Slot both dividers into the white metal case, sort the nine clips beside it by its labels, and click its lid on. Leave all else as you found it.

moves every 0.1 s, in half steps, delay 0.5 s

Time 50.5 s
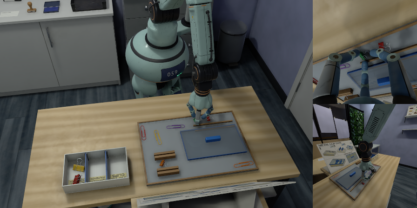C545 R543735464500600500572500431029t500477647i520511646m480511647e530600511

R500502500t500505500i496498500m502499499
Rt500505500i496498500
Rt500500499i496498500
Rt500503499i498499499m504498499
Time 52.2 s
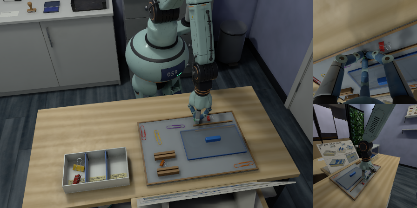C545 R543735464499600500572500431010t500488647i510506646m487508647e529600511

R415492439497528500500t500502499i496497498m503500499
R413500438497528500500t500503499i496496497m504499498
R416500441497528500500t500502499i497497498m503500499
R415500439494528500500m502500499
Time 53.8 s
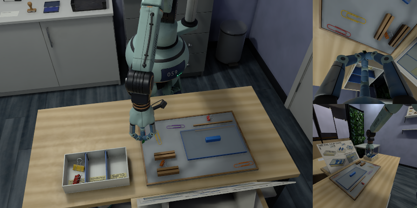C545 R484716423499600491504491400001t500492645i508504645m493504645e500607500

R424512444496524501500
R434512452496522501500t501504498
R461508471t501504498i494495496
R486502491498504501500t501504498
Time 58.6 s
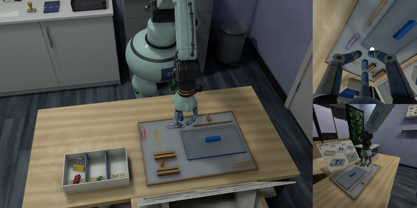C545 R528721447500600495531495405019t500482647i515509647m485509647e520596512

R542514527
hold
R500500500
hold
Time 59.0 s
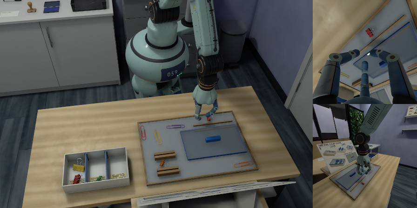C545 R548724460499600498546498411029t500477647i519511647m480511647e530596516

R500502500
R500516500
R497530500
R497536500
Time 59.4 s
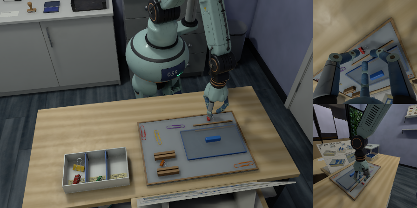C545 R558727467500600499553500415029t500477647i519512647m480512647e535597517

R500532500
R500518500
R500504500
hold
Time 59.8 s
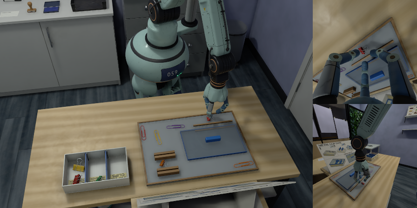C545 R558729467500600499553500415029t500477647i519512647m480512647e535597516

Rt500505500i496497500m504497500
hold
Rt500505500i496497500m504497500
Rt500505500i495497500m505498500
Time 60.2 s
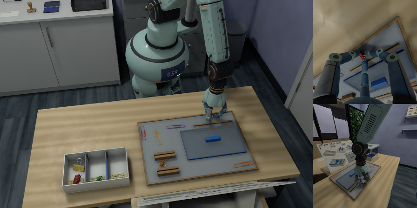C545 R557735466500600500553500415029t500477647i519512647m480512647e537601513

Rt500505500m505498500
Rt500505500i495498500m505498500
Rt500506500i495497500m505497500
R500502500t500505500i495497500m501499500
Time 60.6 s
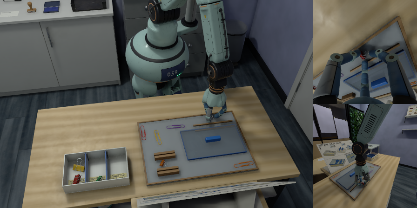C545 R557735467500600500553500415023t500481647i517510647m482510647e537601513

Rt500503498i497498498m503498498
Rt500506496i493496495m508495495
Rt500506496i492495494m509494495
Rt500507496i492495495m510494495
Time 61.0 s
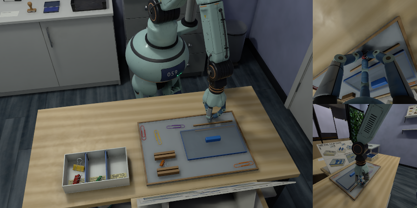C545 R557735467500600500553500415013t500486647i513507647m487508647e536601513

R502502499502500499500
hold
R503504500
R501500502t500507497i493496496
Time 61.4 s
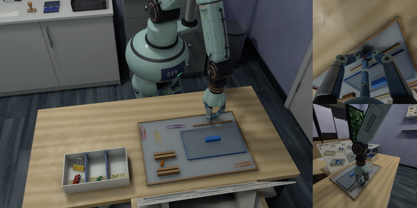C545 R557735467500600500553500415011t500487647i511506647m487508647e536601513

R499478498t500508496i492496495m511494494
R495450497i493496496
R481426490t500504499i496497498m504498498
R463420482500498500500t500502499i497498498m502500499
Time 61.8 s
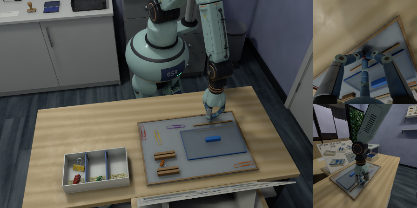C545 R557734466500600500553500415009t500487646i509505646m487507647e536601513

R438444466i496497498
R419476454501496502500t500503498i495496497m504499498
R410494449t500504498i494496497m505499498
R407498449500498500500i495496497m504499498
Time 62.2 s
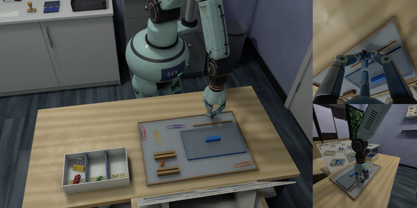C545 R557729466500600500553500415001t500491645i507504644m492504644e535598515

R407500451500498500500m505499498
R407500451498498501500m504500498
R405502450498498501500m505499498
R408502450500498503500m504500499
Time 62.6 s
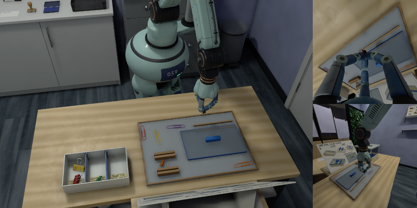C545 R544717460501600500555500416002t500491645i507504644m492504645e526593519

R408500450500498503500m505499498
R408500450498496501500m504500499
R408500450t500503499i496496498m503501499
R408500450498498501500t500502499m502501499
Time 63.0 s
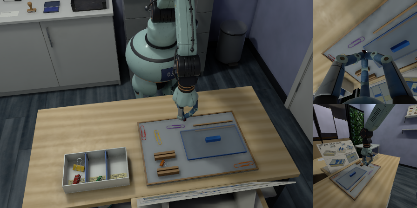C545 R524717449501600500556500417001t500491645i507504644m492504645e518595513

R408500450t500503499i496496497m503500499
R408502450500498500500m503500499
R405502450
R405502450498498501500
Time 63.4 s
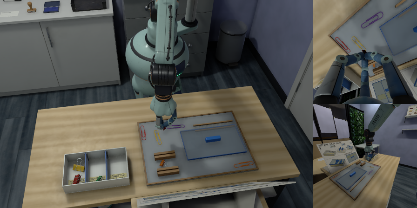C545 R503717438501600500558500418001t500491645i507504644m492504645e509600506

R408500450498496501500i495496497
R408502450t501503498i494496496
R408506450498498501500t501504498i493495496m504499498
R407508449m505499498
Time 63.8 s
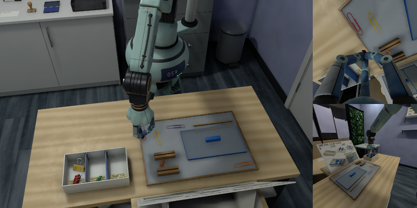C545 R483717427501600500559500419002t500491645i507504645m492505645e499608499

R415510452498498501500t501504498
R426512458t501504498
R456510477t501504498i493495495
Rt501504498m504500498
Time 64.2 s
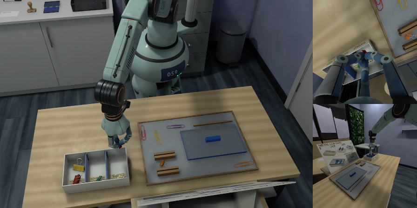C545 R462717416501600501561500421002t500491645i508504645m492505645e488621492

Rt501503498i494495496m502501499
Rt501502499i495496497m501501500
R502504499t501502499
R502528499t501502499m501501500
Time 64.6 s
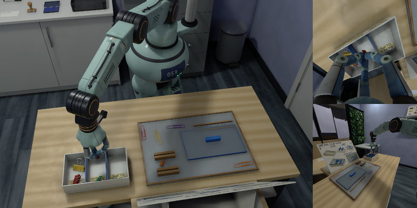C545 R444719407501600501562500421001t500491645i507504645m493505645e476643486

R500554500498498501500
R500560500
R502546499i496497498
R502526499500500500500t500501500i499499500m501500500
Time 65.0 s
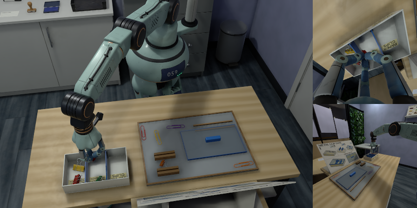C545 R442719406500600500562500421002t500491645i507504644m492505645e475646486

Rt500499500i501501500m499501500
Rt500497500i503502500m497502500
Rt500496500i503502500m496502500
Ri503501500
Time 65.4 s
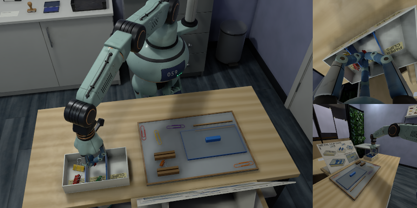C545 R442729406500600500563500422002t500491645i507504644m492505646e475649485

Rt500497500i503501500m497501500
Rt500497501i503502501m498501501
Rm498501501
Rt500498501i502502502
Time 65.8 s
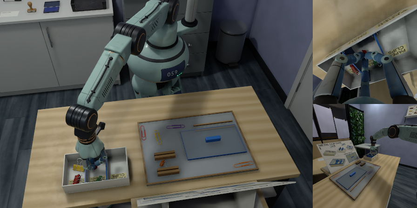C545 R442732406500600500563500422005t500489645i509505645m491506646e475651484

Ri502501501
hold
hold
hold
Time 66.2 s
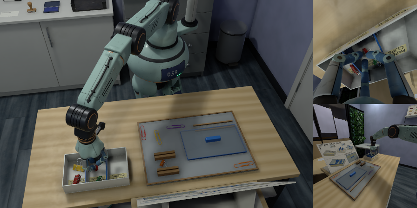C545 R442732406500600500563500422013t500485646i512506645m487508646e475651484

R500496500
R506468500500504500500
R517440501500510500500
R548442503500518500500
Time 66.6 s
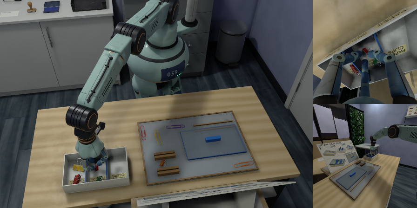C545 R442732406500600500563500422017t500484647i514508646m486508647e475651484

R578464506500524500500
R594482508500526500500
R602494507502528499500
R602502507502528499500
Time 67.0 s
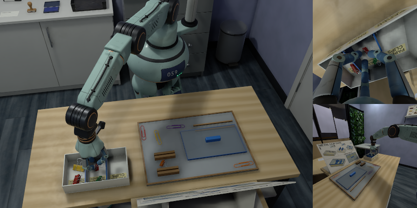C545 R443729406500600500562500421017t500484647i515508646m486508647e475649485

R602504507502526499500t500497500i502502500m498501500
R602506507500526500500
R602512507500526500500t500498500i502501500m498501500
R600518508502526499500
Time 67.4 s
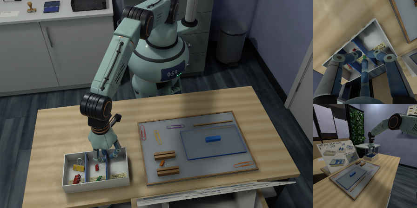C545 R457720406499600499548499412017t500484647i515508646m486508647e484634487

R597522508502526499500
R590522506499524498500
R579518505499522498500
R545510503
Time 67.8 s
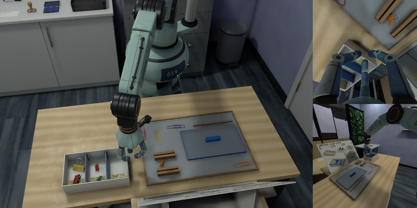C545 R480721408499600500529500404020t500481647i516509646m485509647e496627488

R514504501500504500500
hold
hold
R502516499502492499500
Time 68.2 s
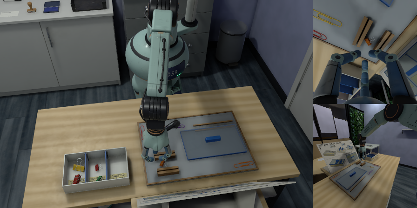C545 R501726409500600500510500400022t500481647i517509646m484510647e507625488

R502530499502486499500
R500536500500490500500
R500532500
R500520500
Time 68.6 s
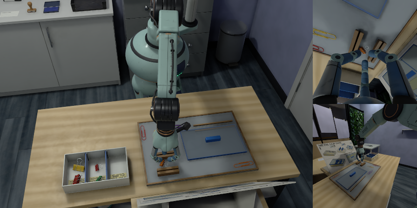C545 R507727410500600500504500400022t500481647i517509646m484510647e510625488

hold
Rt500496502
Rt500501502i496498500m504497500
Rt500502501
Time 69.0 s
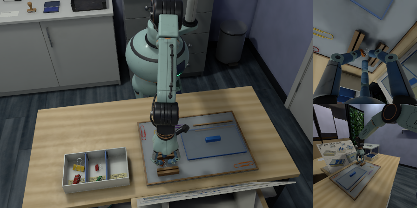C545 R507732409500600500510500401022t500481647i517509646m484510647e509628486

R501504502t500503501i496498500m504497500
Rt500504501i496498500m505497500
R500502500t500499500i496498500m501500499
Ri496498500m501500499
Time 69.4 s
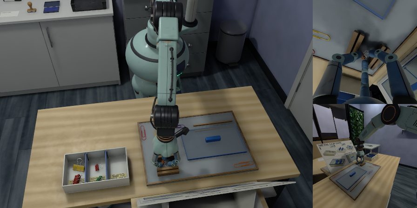C545 R507734409500600500510500401020t500484645i517509646m484510647e510630485

Rt500501499i499500499m503498498
Rt500506498i496498497m507496497
Rt500508497i493496495m510494495
Rt500508497i493496496
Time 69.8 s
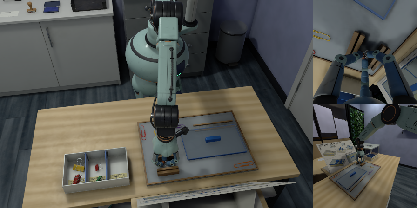C545 R507734409500600500510500401012t500487647i512507647m487508648e510630485

Rm510494496
hold
Rt500508497i493496497m511493495
hold
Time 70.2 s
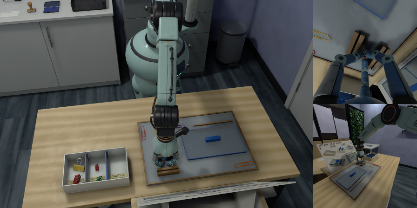C545 R507735409500600500510500401011t500487647i511506646m487508647e510630485

hold
R499478498499502498500t500509496i492495495m511493494
R493450498499506498500m512493494
R479424497499514498500i494496496
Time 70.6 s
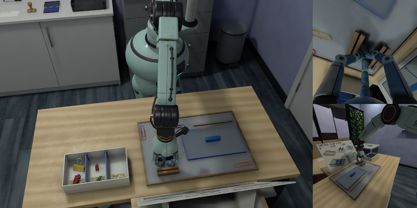C545 R507734410500600500510500401010t500487647i510506646m487508647e510630486

R459418496497520500500m506497497
R431442491498522501500t500505498
R409472487498522501500
R396494485497520500500
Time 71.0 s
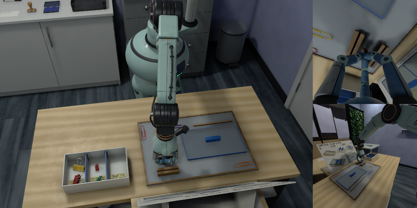C545 R506731409500600500509500400001t500492645i507504645m493504645e509628486

R393500485497520500500
R395502486498520501500
R397502486498520501500
R395504486496520501500
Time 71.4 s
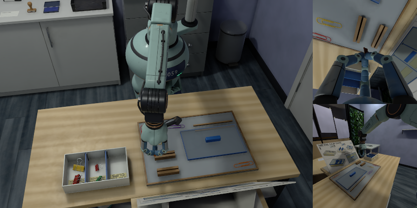C545 R495717408500600498495498400000t500492645i507504644m493504645e505621490

R397508486496518501500
R403512487497518503500
R417514488498516501500
R454508493498510501500m505498497
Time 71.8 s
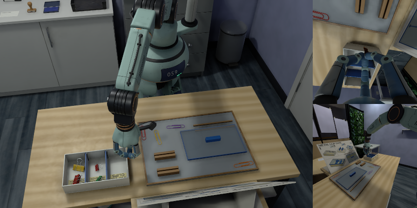C545 R472717405499600497479497402000t500492645i507504644m493504645e494627488

hold
R500498500
hold
R499506498
